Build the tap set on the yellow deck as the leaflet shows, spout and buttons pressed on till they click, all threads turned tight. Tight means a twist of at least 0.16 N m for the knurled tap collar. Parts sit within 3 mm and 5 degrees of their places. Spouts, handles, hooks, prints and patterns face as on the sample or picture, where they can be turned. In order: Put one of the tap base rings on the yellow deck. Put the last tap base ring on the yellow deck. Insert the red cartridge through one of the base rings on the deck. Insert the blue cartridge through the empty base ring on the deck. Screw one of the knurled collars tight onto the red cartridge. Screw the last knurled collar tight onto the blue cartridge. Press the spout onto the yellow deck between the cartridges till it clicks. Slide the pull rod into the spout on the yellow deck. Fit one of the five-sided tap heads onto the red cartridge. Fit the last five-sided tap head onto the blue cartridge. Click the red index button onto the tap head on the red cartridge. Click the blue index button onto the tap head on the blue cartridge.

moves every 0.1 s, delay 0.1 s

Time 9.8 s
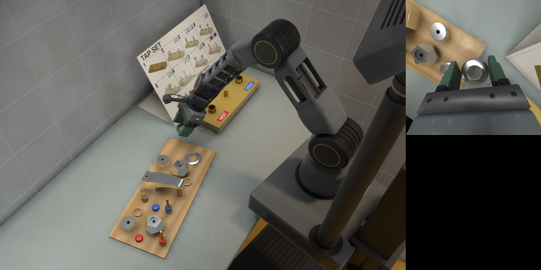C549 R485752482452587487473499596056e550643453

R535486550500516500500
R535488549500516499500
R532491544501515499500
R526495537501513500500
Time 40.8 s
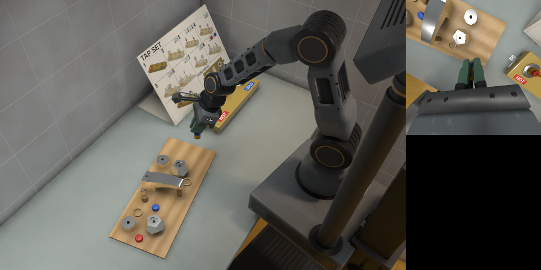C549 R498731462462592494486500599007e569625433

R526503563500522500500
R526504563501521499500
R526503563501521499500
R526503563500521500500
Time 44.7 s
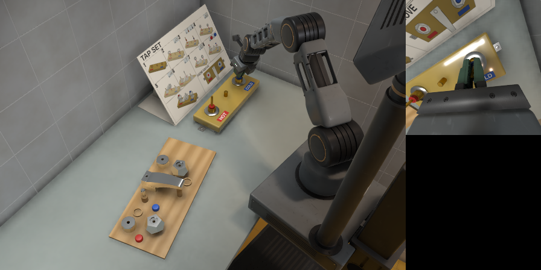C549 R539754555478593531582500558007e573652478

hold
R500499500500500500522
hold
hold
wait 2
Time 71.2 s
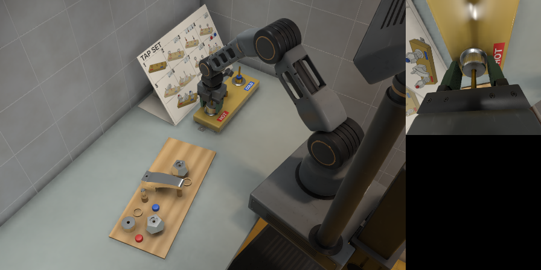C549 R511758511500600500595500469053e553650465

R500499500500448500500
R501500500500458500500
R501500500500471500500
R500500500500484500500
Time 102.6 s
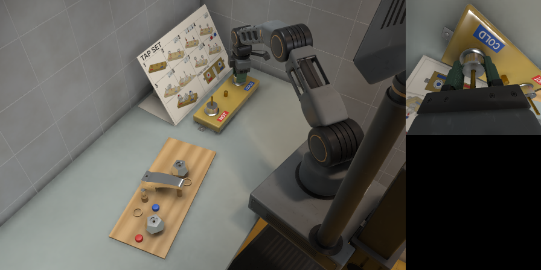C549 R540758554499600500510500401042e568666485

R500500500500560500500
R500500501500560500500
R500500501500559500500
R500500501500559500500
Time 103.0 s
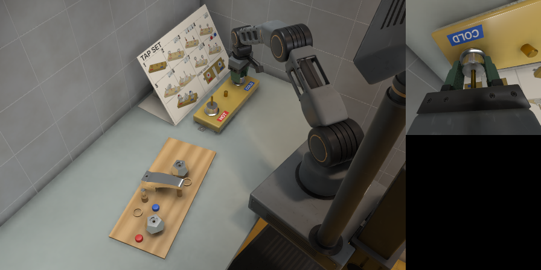C549 R540758554499600500422500437042e568666485

R500500501500559500500
R500500501500559500500
R500500501500559500500
R500500501500559500500
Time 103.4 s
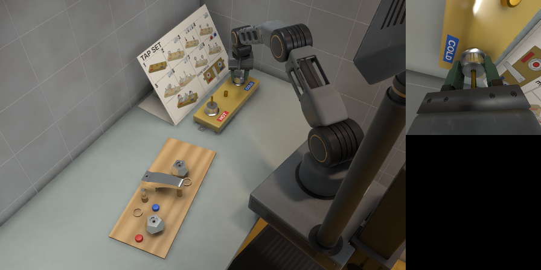C549 R540758554500600500400500510042e568666485

R500500501500559500500
R500500501500559500500
R500500501500559500500
R500500501500559500500
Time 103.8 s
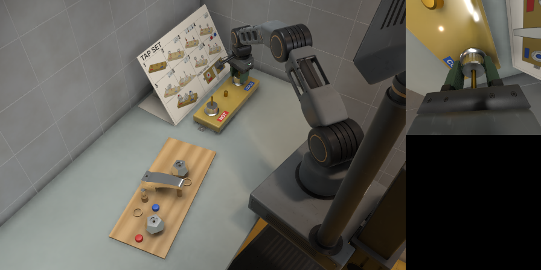C549 R540758554500600500453500588042e568666485

R500500501500559500500
R500500501500559500500
R500500501500558500500
R500500500500555500500
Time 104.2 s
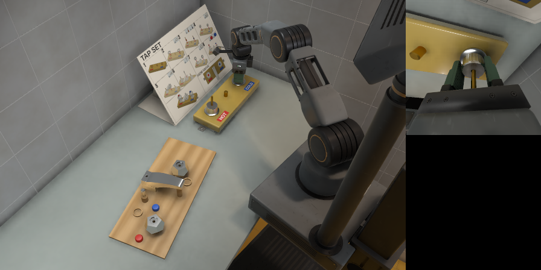C549 R540758554500600500528500596042e568666485

R500500500500549500500
R500500500500535500500
R500500500500522500500
R500500500500511500500
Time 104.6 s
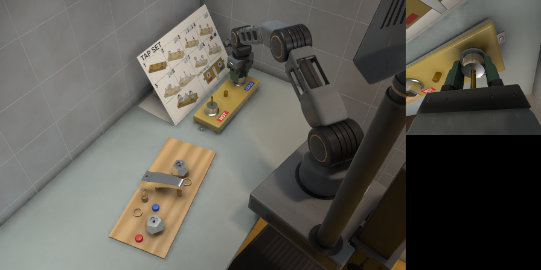C549 R540758554500600500581500559042e568666485

hold
hold
R500500500500500500510
hold
hold
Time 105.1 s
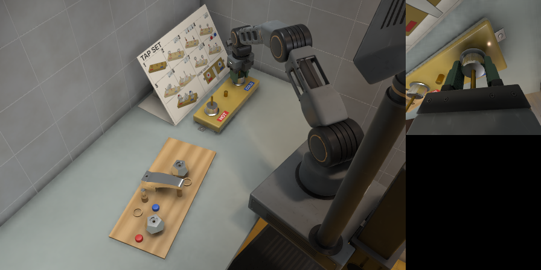C549 R540758554500600500582500557042e568666485

hold
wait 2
R500500500500499500500
R500500500500493500500
R500500500500485500500
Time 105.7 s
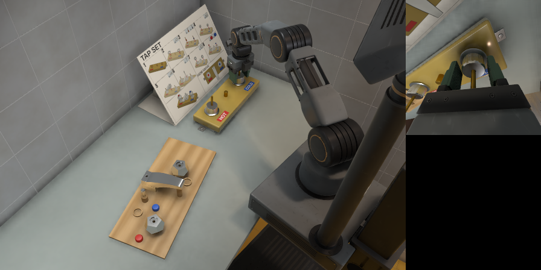C549 R540758554500600500581500558052e568666485

R500500500500471500500
R500499500500458500500
R500499500500448500500
R500500500500443500500
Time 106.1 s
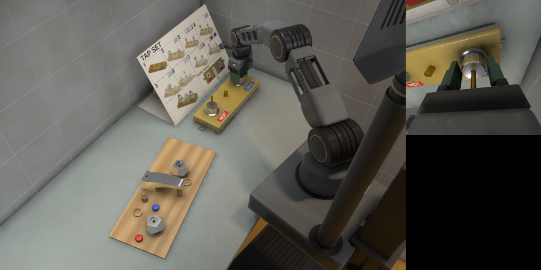C549 R540758554500600500553500585052e568666485

R500500500500441500500
R500500500500441500500
R500500500500441501500
R500500500500441500500
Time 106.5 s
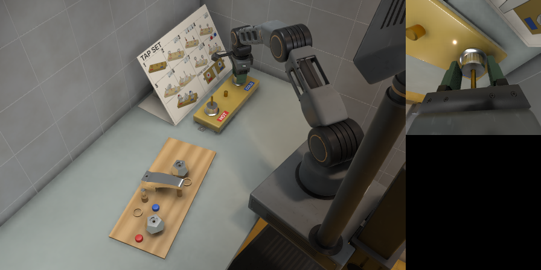C549 R540758554500600500470500595052e568666485

R500500500500441500500
R500500500500441500500
R501500500500441500500
R501500500500441500500
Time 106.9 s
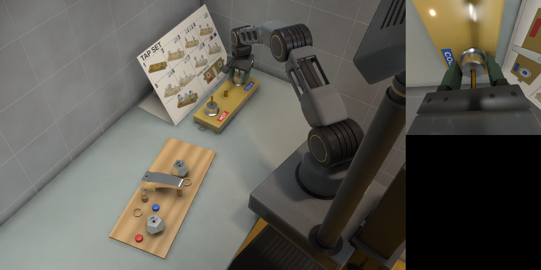C549 R540758554499600500407499537052e568666485

R500500500500441500500
R500500500500441500500
R500500500500441500500
R500500500500441500500
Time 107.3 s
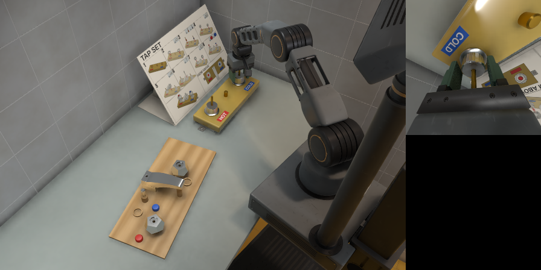C549 R540758554499600500412499452052e568666485

R500500500500441500500
R500500500500441500500
R500500500501441500500
R500500500501441500500
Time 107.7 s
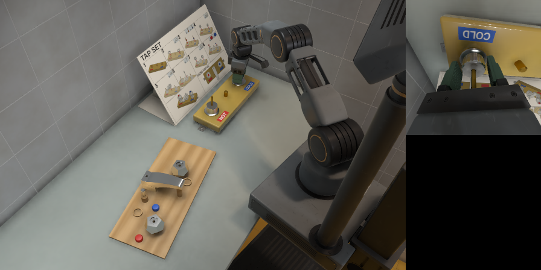C549 R540758554499600499492499400052e568666485

R500500500500441500500
R500500500500441500500
R500500500500441500500
R500499500500441500500
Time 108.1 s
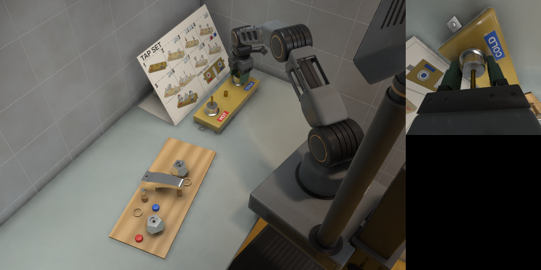C549 R540758554499600500564500423052e568666485

R500500500500446500500
R500500500501452500500
R500500500501464500500
R500500500500478500500
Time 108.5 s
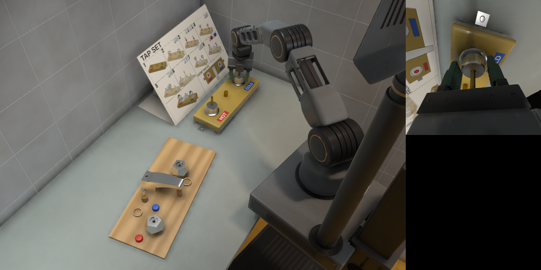C549 R540758554500600500600500493052e568666485

R500500500500490500500
R500500500500497500500
hold
hold
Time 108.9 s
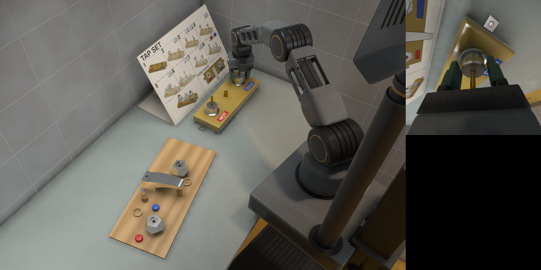C549 R540758554500600500599500513052e568666485

R500500500500500500460
R500500500500500500460
R500500500500500500460
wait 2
R500500500500501500460
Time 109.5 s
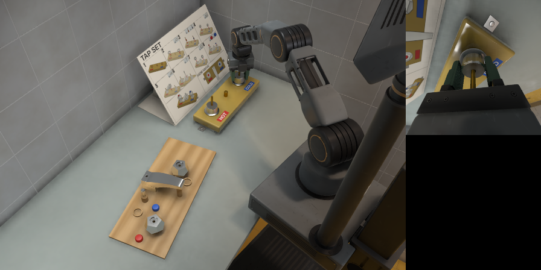C549 R540758554500600500599500514043e568666485

R500500500500501500490
R500500500500500500490
R500500500500501500490
R500500500500507500500
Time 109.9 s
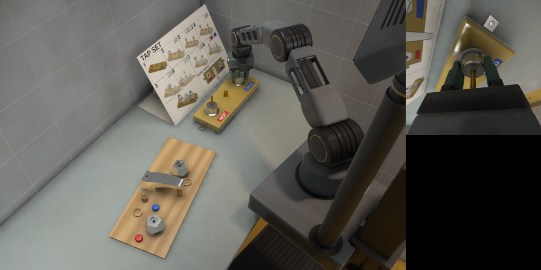C549 R540758554500600500599500513043e568666485

R500500500500515500500
R500500500500529500500
R500500500500542500500
R500500500500551500500
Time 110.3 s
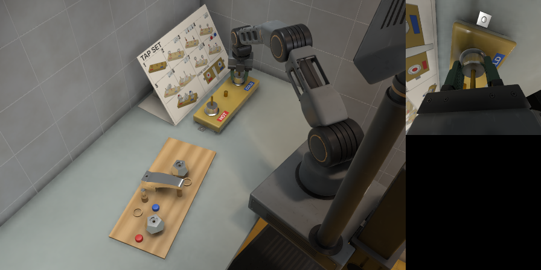C549 R540758554500600500598500480043e568666485

R500500500500556500500
R500500500500558500500
R500500500500559500500
R500500500500559500500
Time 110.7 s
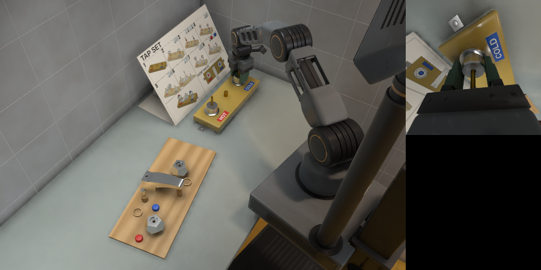C549 R540758554500600500551500414043e568666485

R500500500500559500500
R500500500500559500500
R500500501500559500500
R500500501500559500500
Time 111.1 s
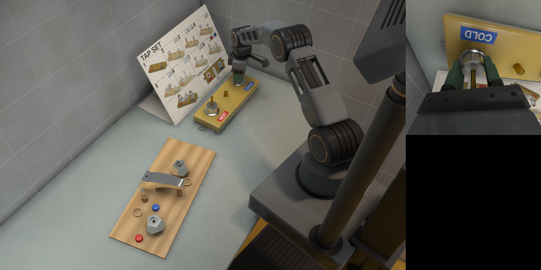C549 R540758554500600500466500406043e568666485

R500500501500559500500
R500500501500559500500
R500500501500559500500
R500500501500559500500
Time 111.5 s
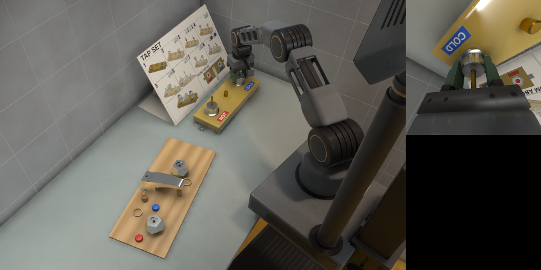C549 R540759554500600500403500476043e568666485

R500500501500559500500
R500500501500559500500
R500500501500559500500
R500500501500559500500
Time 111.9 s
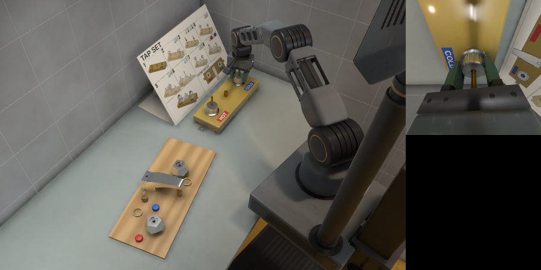C549 R540759554500600500414500551043e568666485

R500500501500559500500
R500500501500559500500
R500500501500559500500
R500500501500560500500
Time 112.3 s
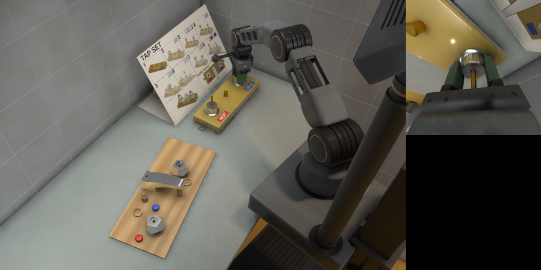C549 R540759554499600500484500599043e568666485

R500500501500559500500
R500500500500554500500
R500500500500548500500
R500500500500535500500
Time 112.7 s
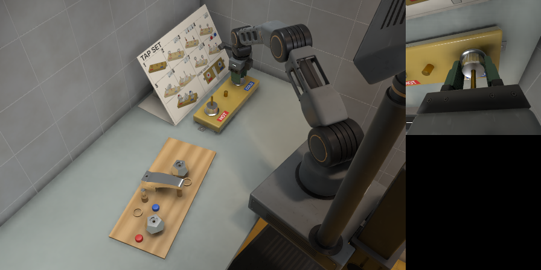C549 R540759554500600500562500578043e568666485

R500500500500522500500
R500500500500511500500
hold
hold
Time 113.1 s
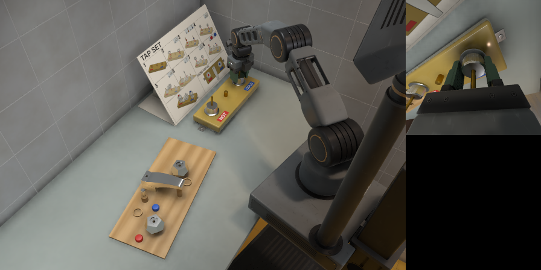C549 R540759554500600500582500557043e568666485

R500500500500500500510
hold
hold
hold
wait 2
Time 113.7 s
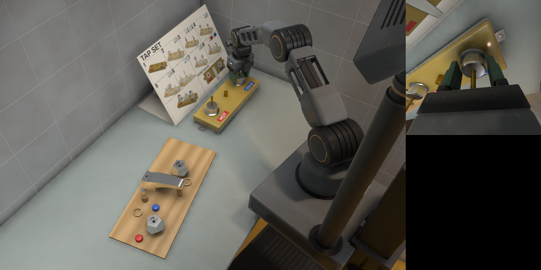C549 R540759554500600500582500557053e568666485

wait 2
R500500500500499500500
R500500500500493500500
R500500500500485500500
R500500500500472500500
R500500500500459500500
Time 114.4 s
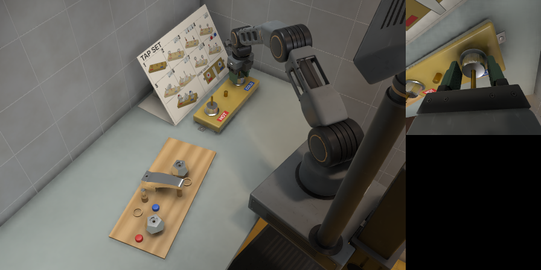C549 R540759554500600500572500569053e568666485

R500500500500449500500
R500500500500444500500
R500499500500443500500
R500499500500442500500
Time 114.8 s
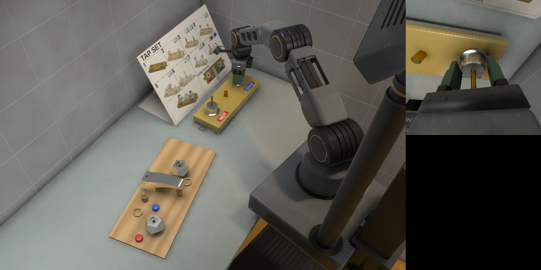C549 R540759554500600500514500599053e568666485

R500500500500442500500
R500500500500442500500
R500500500500441500500
R500500500500442500500
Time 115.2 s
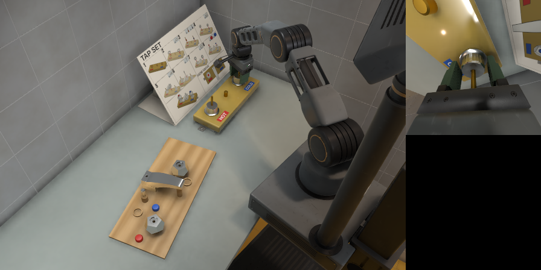C549 R540759554499600500434500575053e568666485

R500500500500447500500
R500500500500453500500
R501500500500466500500
R501500500500478500500
